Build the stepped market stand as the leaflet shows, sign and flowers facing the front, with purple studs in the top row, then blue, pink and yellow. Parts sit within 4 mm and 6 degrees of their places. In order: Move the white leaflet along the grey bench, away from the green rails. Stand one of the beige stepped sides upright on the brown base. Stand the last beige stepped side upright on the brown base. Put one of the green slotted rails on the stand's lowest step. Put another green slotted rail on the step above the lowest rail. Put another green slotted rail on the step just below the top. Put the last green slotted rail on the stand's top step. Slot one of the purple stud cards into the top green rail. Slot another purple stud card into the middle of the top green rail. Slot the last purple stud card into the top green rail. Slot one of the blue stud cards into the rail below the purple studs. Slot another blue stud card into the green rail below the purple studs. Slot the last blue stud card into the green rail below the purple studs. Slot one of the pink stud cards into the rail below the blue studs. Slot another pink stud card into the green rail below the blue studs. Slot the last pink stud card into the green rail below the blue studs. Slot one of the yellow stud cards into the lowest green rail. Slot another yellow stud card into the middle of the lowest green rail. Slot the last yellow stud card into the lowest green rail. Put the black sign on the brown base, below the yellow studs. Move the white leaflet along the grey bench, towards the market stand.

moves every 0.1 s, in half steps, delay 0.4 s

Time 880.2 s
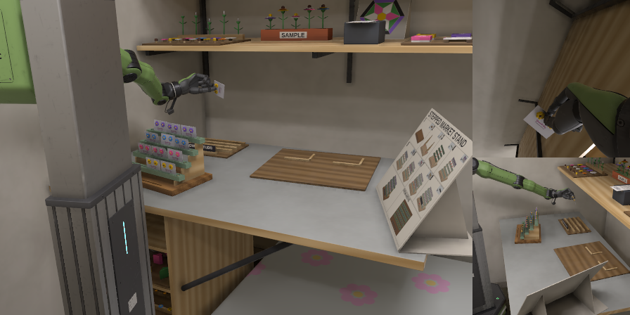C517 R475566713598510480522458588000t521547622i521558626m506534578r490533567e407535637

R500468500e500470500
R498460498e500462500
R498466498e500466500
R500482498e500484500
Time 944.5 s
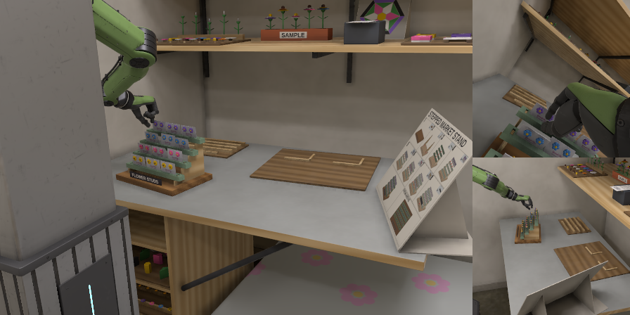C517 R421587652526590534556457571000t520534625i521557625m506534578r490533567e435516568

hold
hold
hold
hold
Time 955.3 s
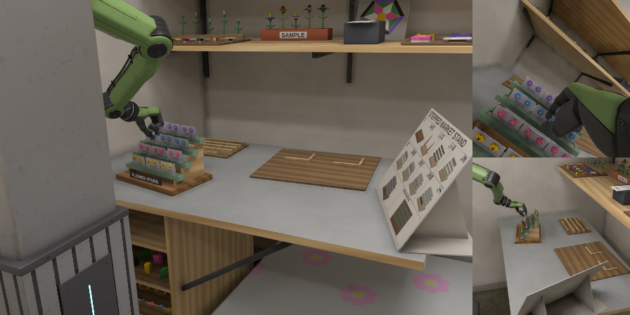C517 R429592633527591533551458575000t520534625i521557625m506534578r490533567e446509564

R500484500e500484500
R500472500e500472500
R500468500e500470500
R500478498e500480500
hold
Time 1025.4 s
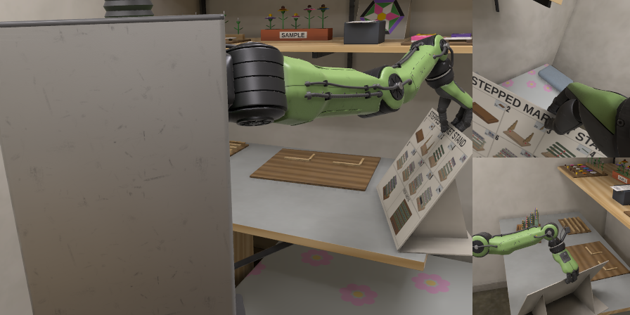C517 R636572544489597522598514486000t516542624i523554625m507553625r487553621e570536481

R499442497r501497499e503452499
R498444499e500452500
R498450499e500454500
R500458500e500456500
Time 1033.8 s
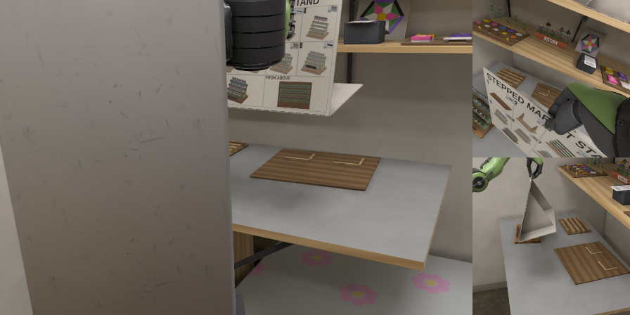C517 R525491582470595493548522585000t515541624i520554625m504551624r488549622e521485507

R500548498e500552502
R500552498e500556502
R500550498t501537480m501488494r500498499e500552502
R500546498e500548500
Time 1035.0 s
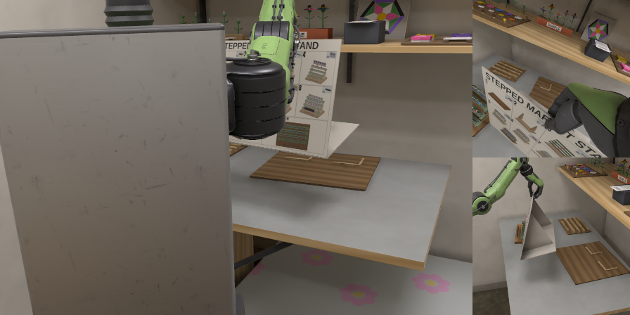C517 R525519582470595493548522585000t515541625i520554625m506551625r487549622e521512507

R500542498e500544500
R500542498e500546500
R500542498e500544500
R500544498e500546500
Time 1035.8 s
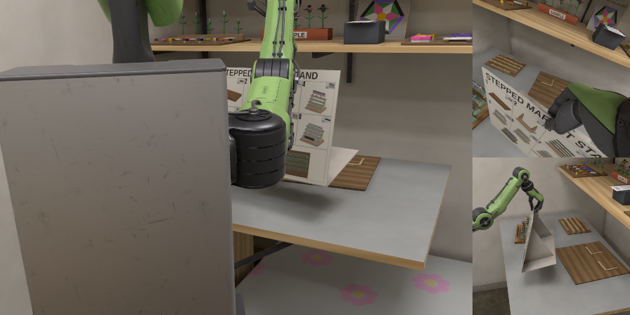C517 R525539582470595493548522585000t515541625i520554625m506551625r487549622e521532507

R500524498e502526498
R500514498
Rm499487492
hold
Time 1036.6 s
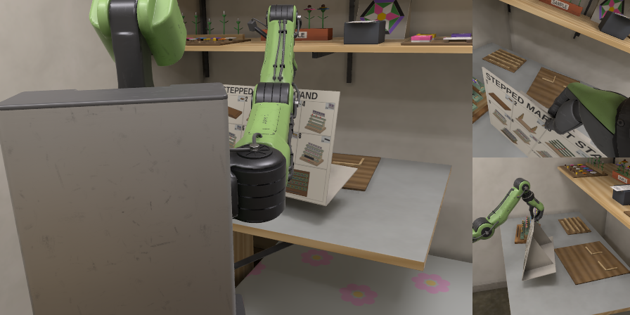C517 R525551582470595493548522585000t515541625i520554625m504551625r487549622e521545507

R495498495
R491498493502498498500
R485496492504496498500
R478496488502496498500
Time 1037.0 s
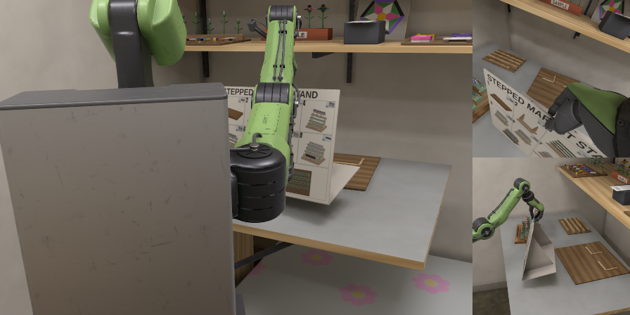C517 R525551582470595492548522585000t514541625i520554625m501551624r487549622e521545507

R478496486502498498500
R480498486502498498500
R485498490502498498500
R489498491502498500500
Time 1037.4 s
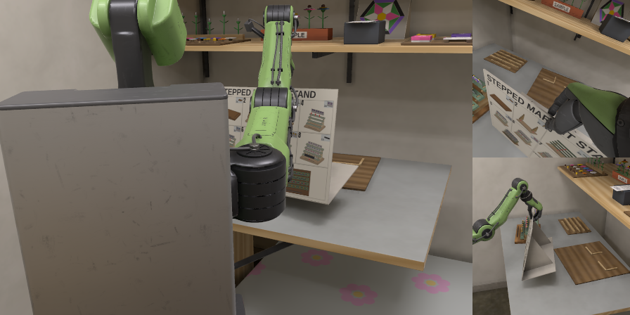C517 R523551581471596494547520586000t514541625i520554625m501551624r487549622e520547507

R493498495
hold
hold
hold
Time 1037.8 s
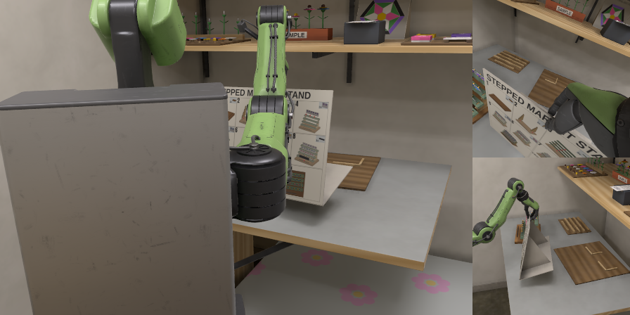C517 R519551578473596495546518587000t514541625i520554625m501551624r487549622e518552508

Re500500500
R500508498
R500526498e500526500
R502540500m503488493e500542500
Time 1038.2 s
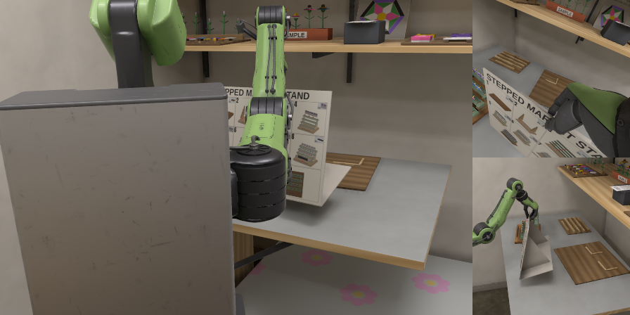C517 R519551578473596495546518587000t514541625i520554625m502551624r487549622e517553508

R502548500e500550500
R502544498e502546500
R500536498e500538500
R500520498t501537479i499482490m496488493
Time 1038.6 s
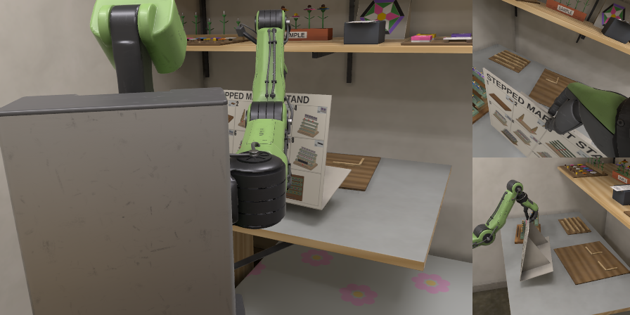C517 R518555578473596495546518587000t514541625i520554625m502551624r487549622e517556508

hold
hold
hold
hold
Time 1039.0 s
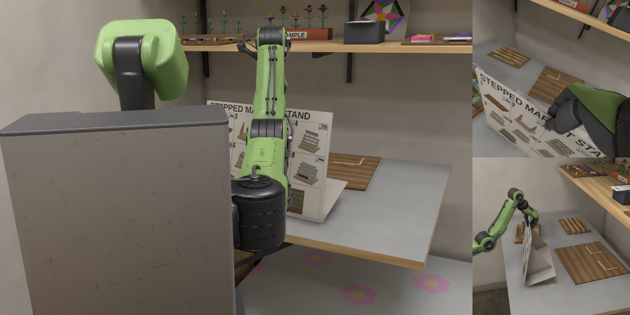C517 R519564578472596495545518587000t515540625i521552624m509551624r487550622e517566508

hold
R500500498t500520492i500490496m497493496r500499499
Rt501500500i500500501m500499500r500499500
Rt500498500i500501500m501501500r500502500
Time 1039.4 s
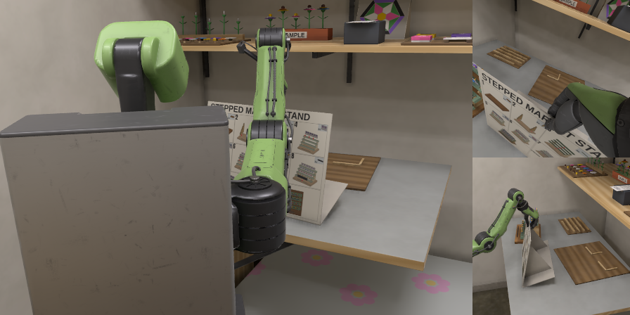C517 R519564578472596495546518587000t515541625i520553624m508552625r487550622e517566508

Rt500497500i499502500m502503500r500503500
Rt499498499i500504499m501504499r500505500
Rt499492499i500509500m501508500r501508499
Rt500485500i500517501m500514501r500519500
Rt500485500i500515501m498514501r500515500
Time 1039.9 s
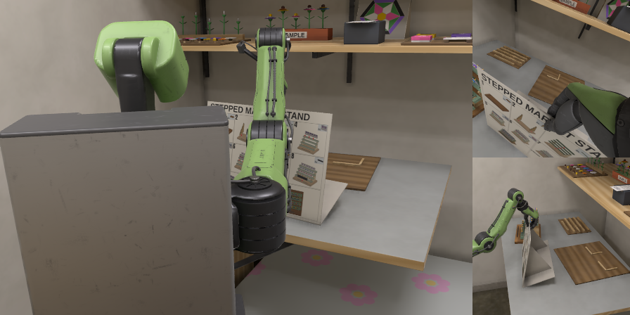C517 R519564578473596495546517587000t515538625i521554625m508552625r487550622e517566508

Ri500509500m498510500r500510500
Ri500503500m497505500r500506500
Rt500499500i500501500
Rm498501500r500503500
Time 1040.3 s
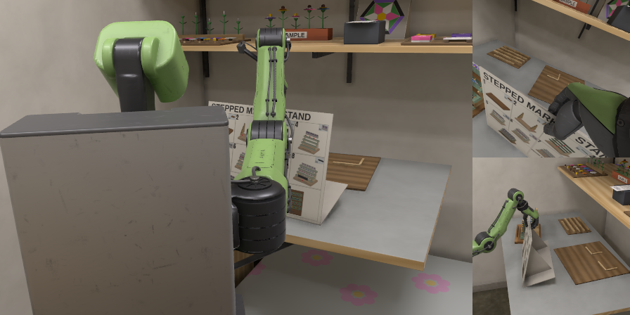C517 R519564578473596495546518587016t515531624i521563625m509562625r488560622e517566508

hold
hold
Ri500499500m499500500
hold
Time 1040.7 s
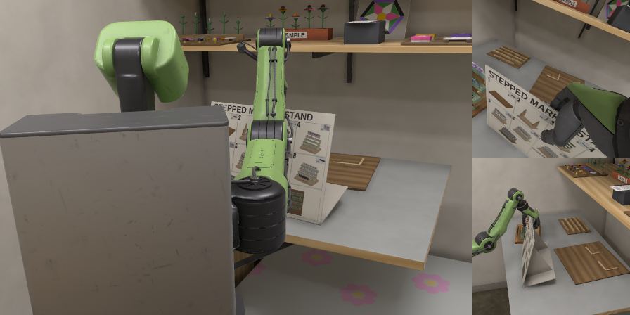C517 R519564578473596495546518587037t515521624i521573625m506572625r487572622e517567508

hold
Ri500498500
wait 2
R505500507
R512502515
R519502522i500499499
R523504527
R521504526
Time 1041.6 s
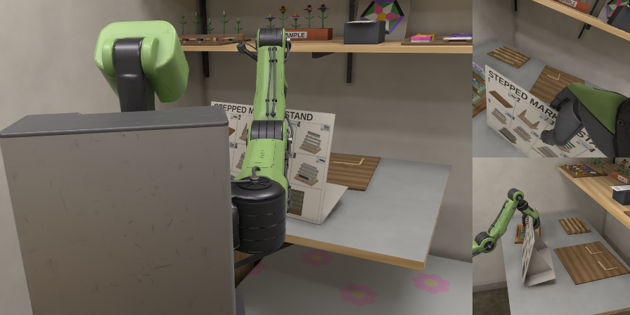C517 R519564578473596495546518587036t515521625i521572626m504572625r487573622e517567508

R517504522502500502500
R515506520
R514508518
R514508516504500500500
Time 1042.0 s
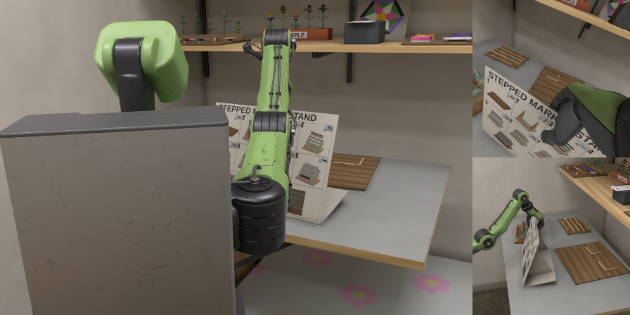C517 R523565583472596494545518587036t515521625i521572625m504572625r487573622e519561507

R514508514504500500500i499499500
R514510514
R514510514504500502500i499499501
R514512516506500499500
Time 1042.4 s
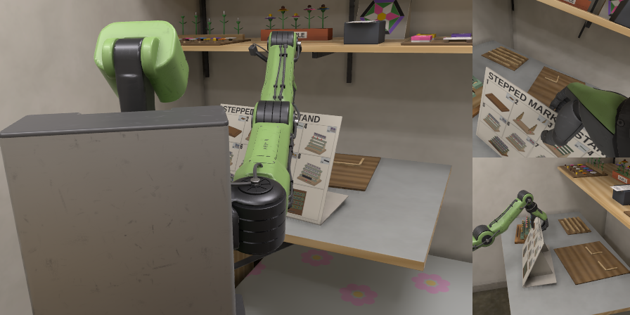C517 R526567588471596495545518588036t515521625i521572625m504572625r487573622e521555506

R514514516506500499500i500499500
R509510511
R502502504i501500500
R498500502502500500500
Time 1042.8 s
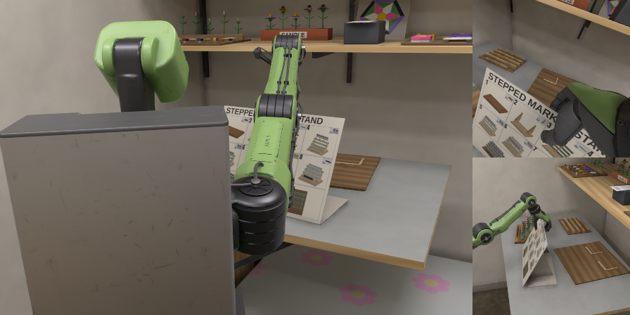C517 R529569591471596498545516588037t515521625i520573626m504572625r487573622e522551505

hold
hold
R500498498
R500488498e500492500
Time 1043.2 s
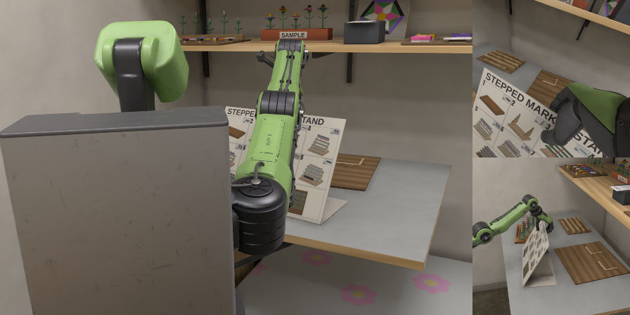C517 R531571593471596500545514588036t515521625i521572626m504572625r487573622e523549504

R500474500e500476500
R500460500e500460500
R500454500e500454500
R500460500e500458500
R500474500e500472500
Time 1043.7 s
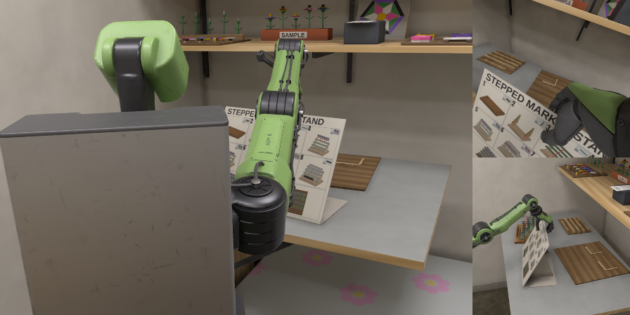C517 R531570593471596500545513588036t515521625i521572626m504572625r487573622e523549504

R500490500e500488502
hold
hold
hold
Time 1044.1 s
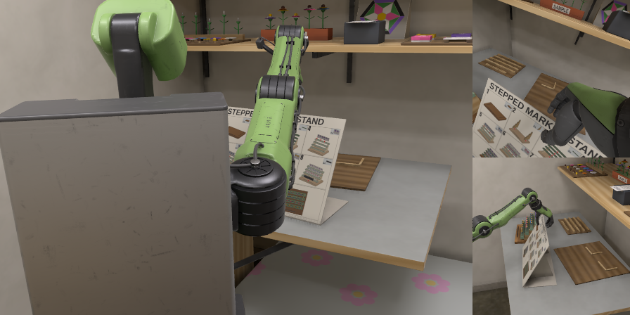C517 R531561593471596500545513589036t515521625i521572626m504572625r487573622e523540504

R493480493
R484464482496502502500
R469462461487504506500
R459466444477504509500
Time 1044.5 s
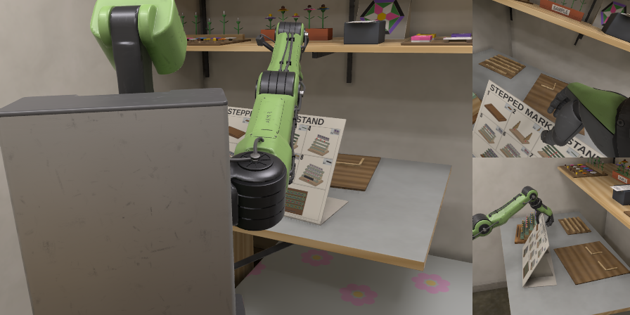C517 R531560593471596500545513588036t515521625i521572626m504572625r487573622e523538504

R450466431471498508500
R445462424466490506500
R450466433470488504500
R458476449478488501500
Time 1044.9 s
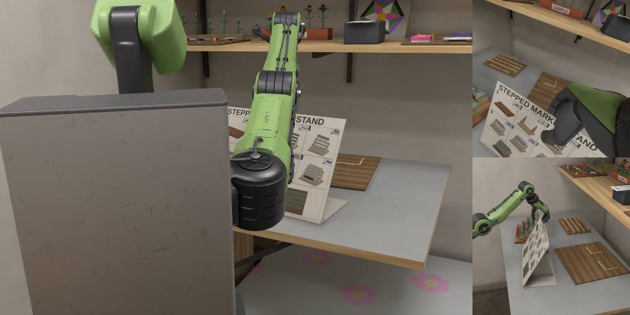C517 R526553587468595495546520587036t515521625i521572626m504572625r487573622e522538504

R470486469486488500500
R482492482490492499500
R493496489
hold
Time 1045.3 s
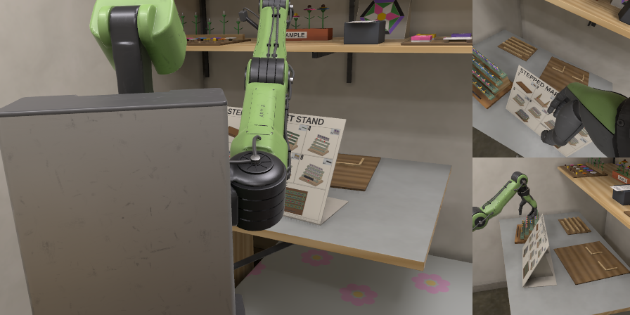C517 R515546572466590473540540583036t515521625i521572626m504572625r487573622e517531502

hold
hold
hold
Rt500492500i500509500m500509500r500508500
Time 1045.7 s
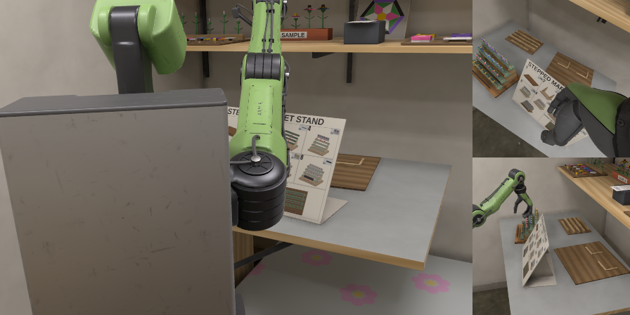C517 R512544568467588467536544582036t515521625i521572626m504572625r487573622e515528501

Rt500483500i500517500m500517500r500515500
Rt500476500i500524500m500521501r500518501
Rt501475499i500523499m500526500r500526500
Rt500481498r500520499
Ri500509498
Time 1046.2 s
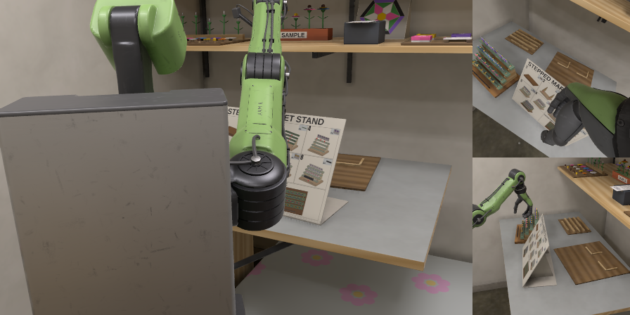C517 R512544568467588467536544582039t515520625i521574626m504574625r487574622e515528501

hold
hold
hold
hold
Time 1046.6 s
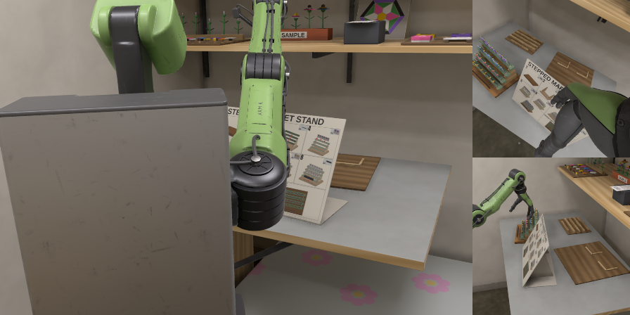C517 R512544568467588467536544582096t515491624i521602625m504603626r487603623e515528501

hold
hold
hold
hold
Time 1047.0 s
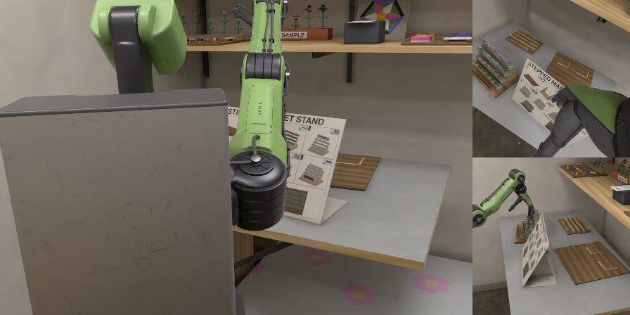C517 R512544568467588467536544582096t515488623i521605624m504606626r487606621e515528501

hold
hold
hold
hold
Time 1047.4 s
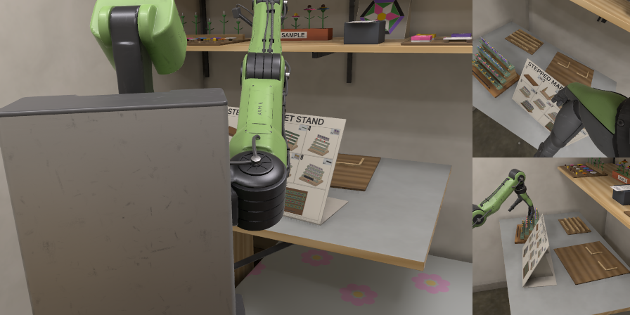C517 R512544568467588467536544582096t515488623i521606624m504606626r487606621e515528501

hold
hold
hold
hold
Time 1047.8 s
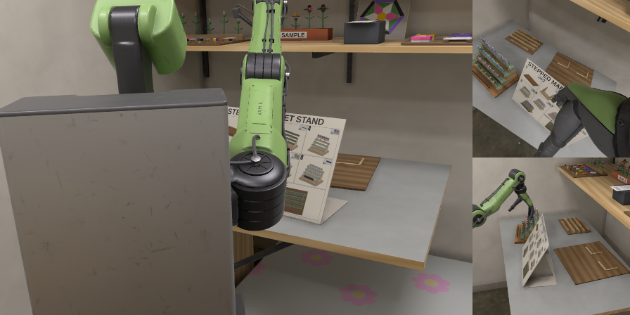C517 R512544568467588467536544582096t515488623i521606624m504606626r487606621e515528501

done
